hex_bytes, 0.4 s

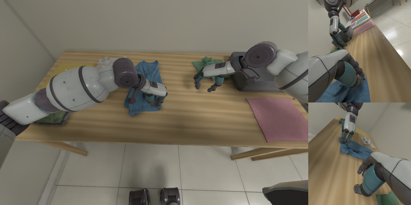R 268 478 403, 0 100 1, -90 -1 43, 40, tips 21 28 153, 30 88 154, 5 89 154. L 11 516 324, -1 100 0, -96 -1 -27, 0, tips 20 -46 154, 32 -62 155, 6 -61 155. Base. Head -5 57. Camera 1385, 0 84 54, 100 0 0

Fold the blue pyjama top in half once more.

800800800800800800AA380080080080080080080080080085389296F7FF7FB80CFFF800800800800800800800800800800800800800800
